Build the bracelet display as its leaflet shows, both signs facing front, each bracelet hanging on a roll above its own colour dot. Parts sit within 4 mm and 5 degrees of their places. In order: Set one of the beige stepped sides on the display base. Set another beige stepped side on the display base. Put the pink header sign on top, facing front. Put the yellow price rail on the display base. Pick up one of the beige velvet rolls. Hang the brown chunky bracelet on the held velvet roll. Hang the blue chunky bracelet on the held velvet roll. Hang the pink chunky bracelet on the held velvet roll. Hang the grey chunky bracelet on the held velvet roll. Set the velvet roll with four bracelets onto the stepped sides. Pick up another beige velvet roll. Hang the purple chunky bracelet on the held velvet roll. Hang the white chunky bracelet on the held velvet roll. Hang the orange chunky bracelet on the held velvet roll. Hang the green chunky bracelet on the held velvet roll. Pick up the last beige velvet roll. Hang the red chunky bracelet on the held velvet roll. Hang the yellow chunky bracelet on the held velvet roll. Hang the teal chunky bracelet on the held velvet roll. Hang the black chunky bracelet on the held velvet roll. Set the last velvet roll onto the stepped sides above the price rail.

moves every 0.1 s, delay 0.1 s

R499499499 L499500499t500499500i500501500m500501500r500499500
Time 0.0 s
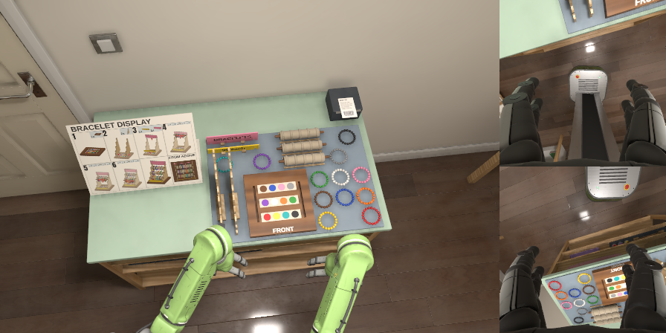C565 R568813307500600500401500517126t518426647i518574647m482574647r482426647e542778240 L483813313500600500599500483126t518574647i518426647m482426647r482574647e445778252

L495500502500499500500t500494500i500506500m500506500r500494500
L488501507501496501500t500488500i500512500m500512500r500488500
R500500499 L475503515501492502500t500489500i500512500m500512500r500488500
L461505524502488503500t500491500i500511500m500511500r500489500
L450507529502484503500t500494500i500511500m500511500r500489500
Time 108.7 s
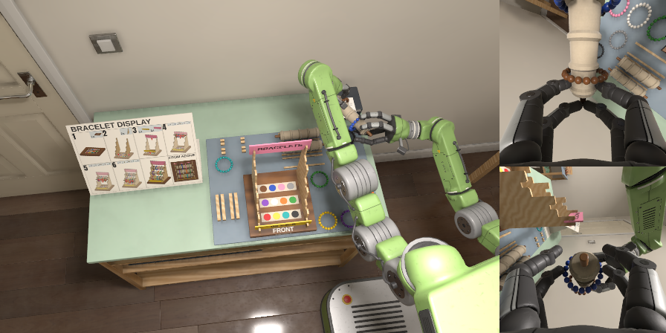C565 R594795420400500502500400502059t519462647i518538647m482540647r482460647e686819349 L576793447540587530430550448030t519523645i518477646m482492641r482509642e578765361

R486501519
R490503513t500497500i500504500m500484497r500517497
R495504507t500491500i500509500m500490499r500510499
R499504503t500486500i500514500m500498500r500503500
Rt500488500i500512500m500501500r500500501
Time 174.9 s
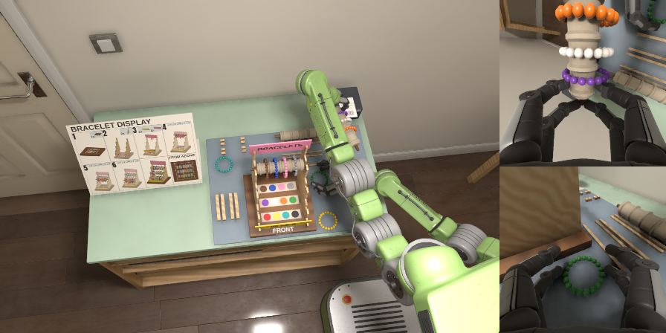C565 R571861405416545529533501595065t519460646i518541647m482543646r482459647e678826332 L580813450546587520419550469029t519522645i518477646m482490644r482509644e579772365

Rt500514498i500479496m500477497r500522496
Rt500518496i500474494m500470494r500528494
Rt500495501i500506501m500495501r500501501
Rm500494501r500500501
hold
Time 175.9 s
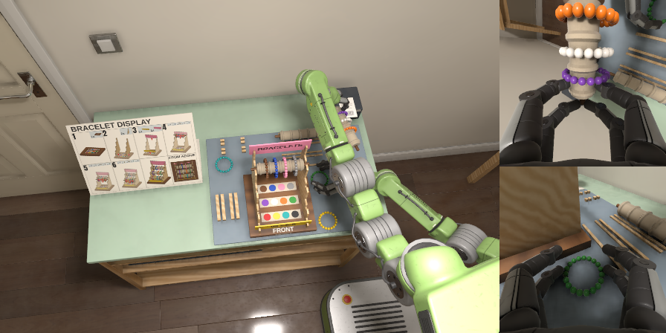C565 R571861405416546529533501595059t519462647i518537647m482541647r482459647e678825332 L580814450546587520419550469029t519522645i518477646m482490644r482509644e578772365

R503479497504498500500m500492499r500507499
R508479492512495499500m500492499r500508499
R513480486520491497500r500509499
R519478481526488496500r500510499
R523477479530486496500r500510499
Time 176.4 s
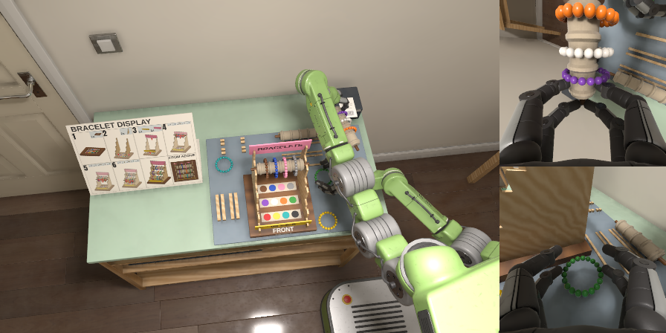C565 R574851402415543530525485595059t519462647i518537647m482539647r482458647e681826328 L580814450546587520419550469029t519522645i518477646m482490644r482509644e578772365

R526474480531485496500m500491499r500511499
R528472481531485496500r500512499
R529468485531485497500
R530467488531484497500m500490498r500513499
R528466494531484497500r500513499
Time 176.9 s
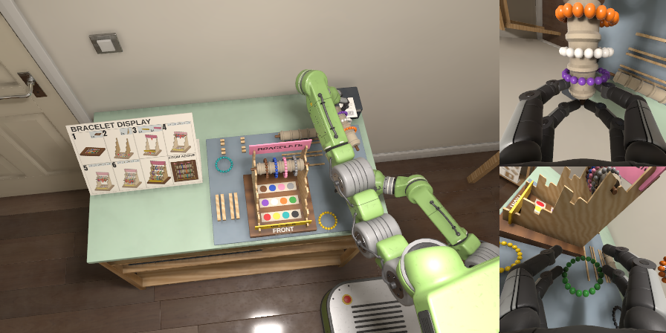C565 R587836392410534528499434575059t519462647i518537647m482539647r482459646e693831317 L580813450546587520419550469029t519522645i518477646m482490644r482509644e578771365

R525466500531485497500r500514499
R520470507531485497500
R515473513531484498500m500488499
R509479515528485498500r500514499
R505484515525488498500
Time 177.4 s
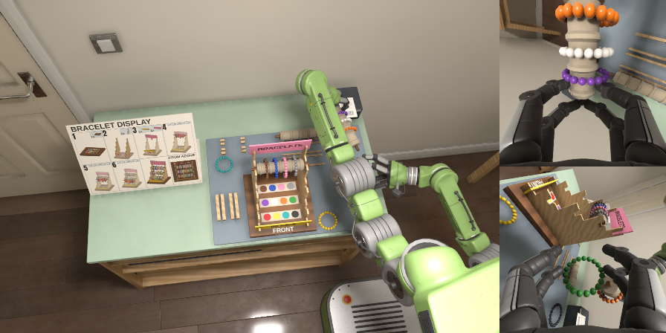C565 R598820393405525519479405524059t519462647i518537647m482541646r482460647e695831319 L580813450546587520419550469029t519522645i518477646m482490644r482509644e578771365

R503489511518491499500m500487499
R502492506511494500500m500486499r500514498
R501496502506497500500r500515498
R501498500m500485498
Rm500484498
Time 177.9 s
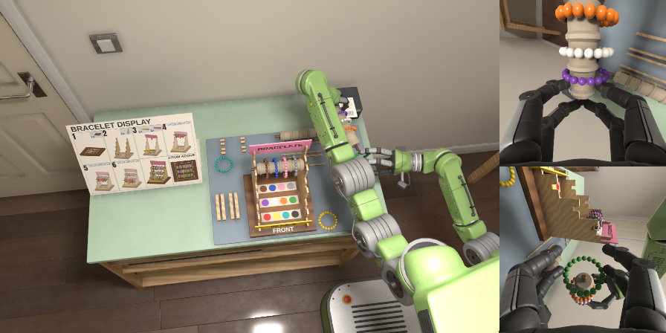C565 R600815398403523511476403492059t519462647i518537647m482541647r482461647e693829327 L580814450546587520419550469029t519522645i518477646m482490644r482509644e578772365

hold
R501500500m500483498
R497500506499501500500r500516497
R492500515498502500500m500482498
R489500523
R489500527499501500500m500482497
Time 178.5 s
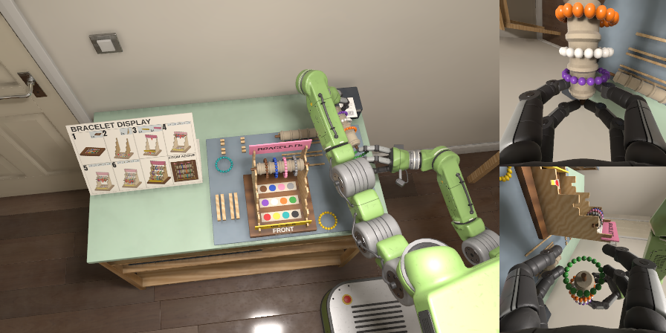C565 R598815402403523512476403494059t519462647i518537647m482541647r482461647e691829330 L580813450546587520419550469029t519522645i518477646m482490644r482509644e578772365

R491501524m500481497r500517497
R494503518t500498500i500503500m500484498r500514498
R497504510t500492500i500509500m500490499r500508499
R500504504t500487500i500514500m500497500r500501500
R501502500t500488500i500513500m500501501r500498501
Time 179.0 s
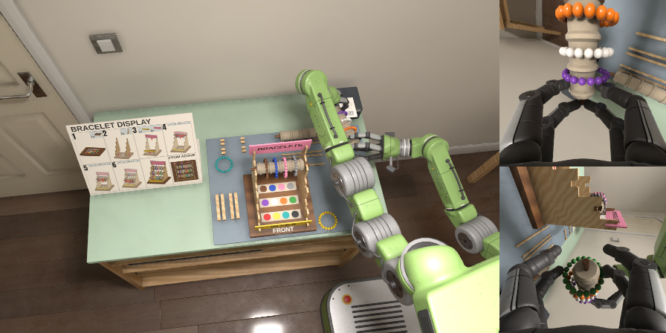C565 R593817413404523512476403495069t519457647i518542647m482540647r482460646e687825339 L580814450546587520419550469029t519522645i518477646m482490644r482509644e578772365

Rm500503501r500496501
Rm500505500r500494500
Rm500506500r500491500
Rm500508499r500492499
Rm500507500r500494500
